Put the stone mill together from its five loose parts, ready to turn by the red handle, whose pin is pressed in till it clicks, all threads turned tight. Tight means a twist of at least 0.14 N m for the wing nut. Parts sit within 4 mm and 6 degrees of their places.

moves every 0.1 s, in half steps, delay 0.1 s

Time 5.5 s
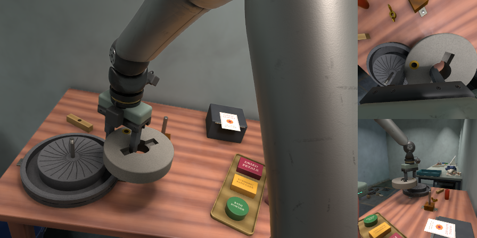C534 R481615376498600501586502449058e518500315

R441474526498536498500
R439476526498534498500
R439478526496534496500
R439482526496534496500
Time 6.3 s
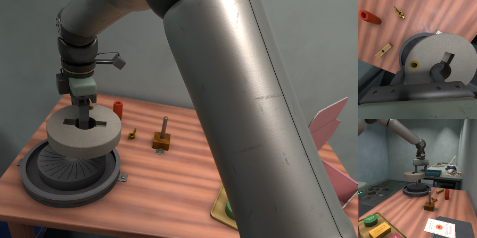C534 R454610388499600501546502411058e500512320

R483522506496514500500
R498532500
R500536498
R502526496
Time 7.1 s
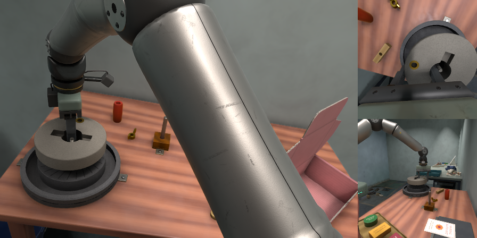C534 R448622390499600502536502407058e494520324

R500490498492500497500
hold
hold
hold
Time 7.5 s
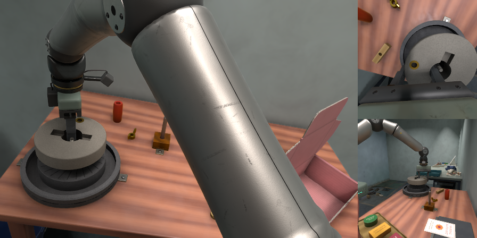C534 R448622390500600500536500407058e494520324

R502490496494500497500
R502496496
R503508494494500499500
R503518494
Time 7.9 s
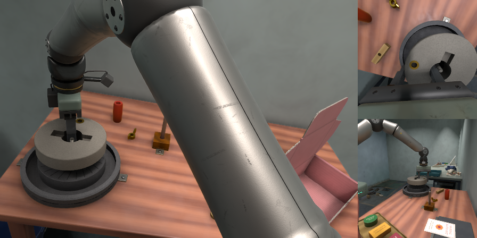C534 R448623390500600500536500407058e494521325

R503518494
R503514494
R502508496
R500502498
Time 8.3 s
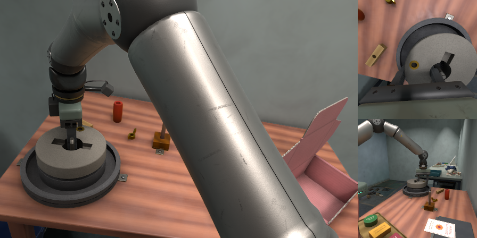C534 R448629389499600500536500407058e493522326

R500500498
hold
R502496496
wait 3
R500506498500500500510
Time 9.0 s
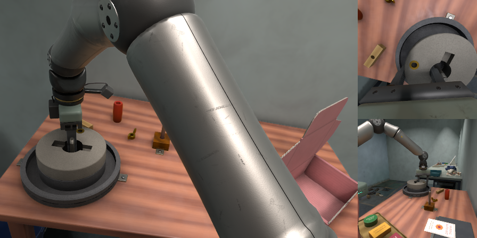C534 R448630389500600500536500407058e492523326

R500506498500500500504
hold
hold
hold
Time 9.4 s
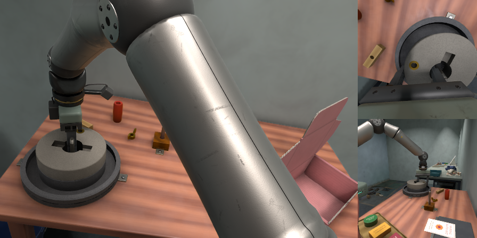C534 R448631389500600500536500407062e492524326

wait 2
R502486498
R502468498
R500442498
R500428500
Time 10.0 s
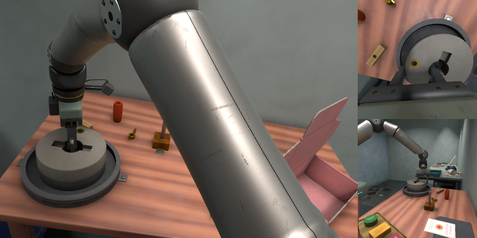C534 R449626389500600500536500407061e493522325

R500432504500496500500
R498452516500490500500
R494472542500480500500
R491488565500470500540
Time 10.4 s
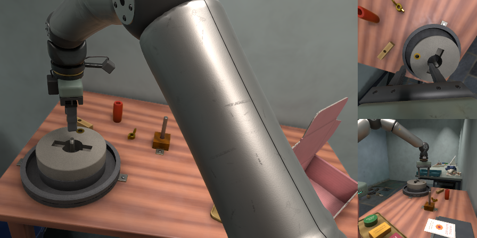C534 R448613391499600500541500409062e496518323

R490504579500466500540
R490514581500464500530
R490526579502464500500
R490536575502464500500
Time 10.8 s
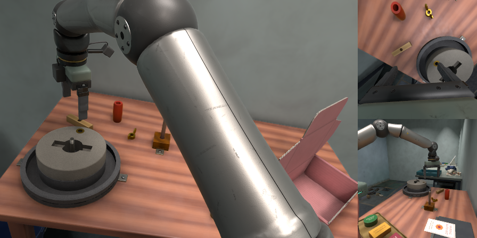C534 R446614408500600500563500423106e495530335

R489546567502464500500
R492558557502464500500
R494564540502466500500
R498564524502470500500
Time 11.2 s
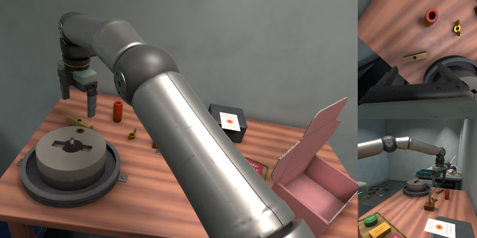C534 R444626422500600501582500443106e494553346

R497548512502480502500
R498530504500492502500
R500512502500498500500
hold
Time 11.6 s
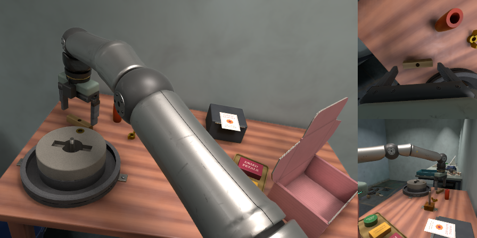C534 R443635424499600501588501453106e494564349

R500500500
hold
hold
R500510500
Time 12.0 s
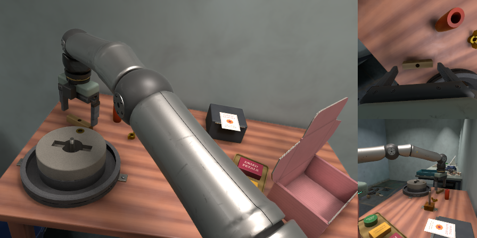C534 R443635424499600501588501453106e494564349

R500520500
R500522500
R500516500
R500510500
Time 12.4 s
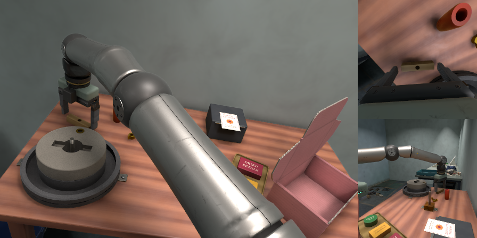C534 R443639424499600501588501453106e493566349

R500506500
hold
R500502500500500500460
R500502500500500500460
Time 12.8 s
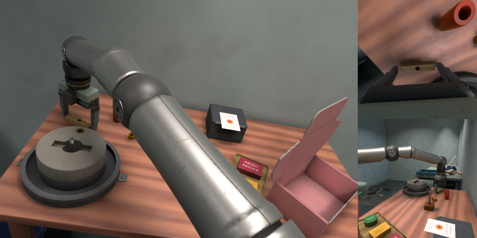C534 R443640424499600501588501453106e493567349

R500500500500500500460
R500500500500500500490
R500500500500500500490
R502500498500500500490
hold
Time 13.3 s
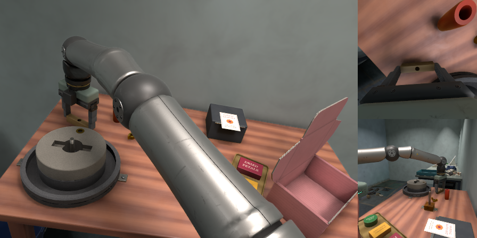C534 R443640424499600501588501453089e493567349

R500500500
hold
hold
hold
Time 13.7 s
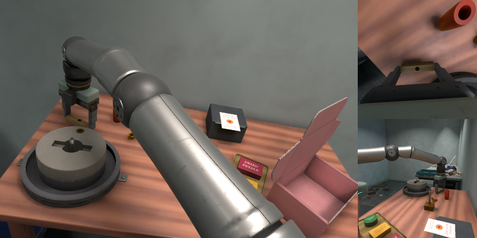C534 R443640424499600501588501453089e493566349

R500484500500498500500
R500466498500496500500
R503438490500490500500
R504416478500484500500
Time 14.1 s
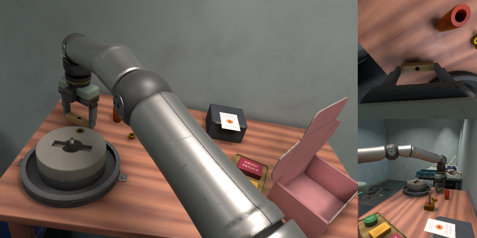C534 R443637424499600501589501455089e494564349

R506410458500482500500
R510418439498480498500
R514430423498478498500
R517440413500478500500
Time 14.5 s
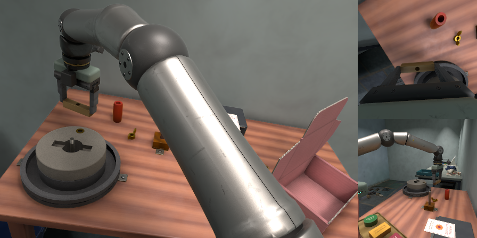C534 R445619416499600501594501467089e496541342

R520452406500478500500
R518462401498480498500
R518474401498480498500
R518484407498480498500
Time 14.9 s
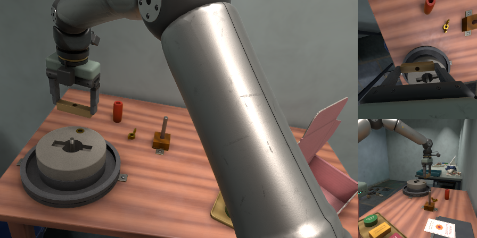C534 R449608395499600501599501483089e502517328

R516498423498484500500
R510512443498488500500
R507518471
R501520490
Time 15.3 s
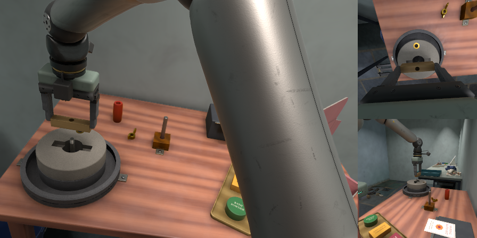C534 R453607379500600501600501496089e507507319

R500514500
hold
R500500500500498500500
hold
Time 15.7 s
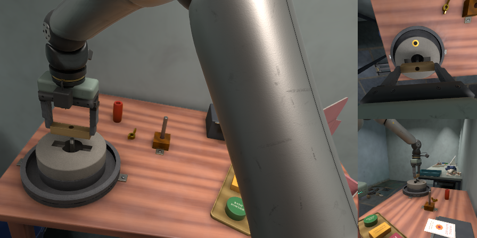C534 R453610377500600500600500496089e507507319

hold
R500506500
R500512500
R500514500
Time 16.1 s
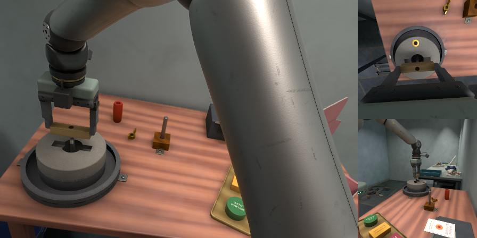C534 R453610377500600500600500497089e507507319

R502510500
R502510500
R500510500
R500510500
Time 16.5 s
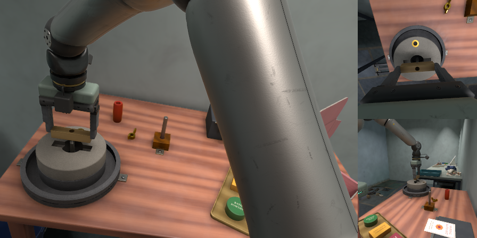C534 R453613377500600500600500497089e506508320

R500512500
R500512500
R500510500
R500510500
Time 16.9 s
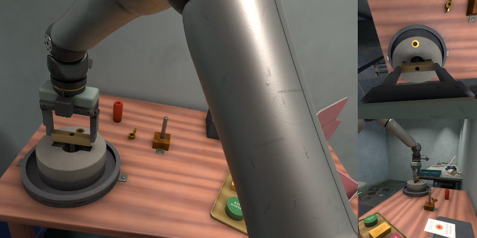C534 R453615377500600500600500497089e505509320

R500510500
hold
hold
R498502500
R498498498
